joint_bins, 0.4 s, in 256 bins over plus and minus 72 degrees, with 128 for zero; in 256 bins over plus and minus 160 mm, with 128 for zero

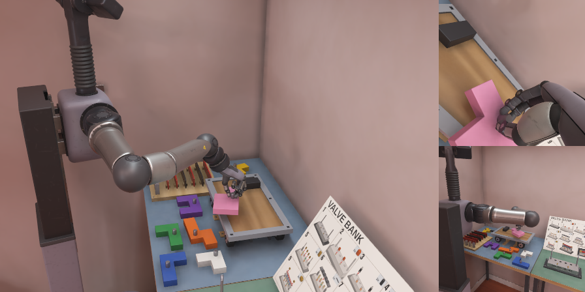R joints 93 94 80 128 -123 -64 56, 420 -309 154, -7 0 -100, 97 -24 -7, 6, tips 13 30 104, 20 48 104, 5 49 105, -8 36 47. Torso joints 817. Base. Camera -105 -1367 873, 37 83 -42, 91 -41 1

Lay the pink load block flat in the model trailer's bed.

130 119 128 120 125 113 154 0 128 128 128 128 128 128 128 128 128 128 128 128 128 128 128 128
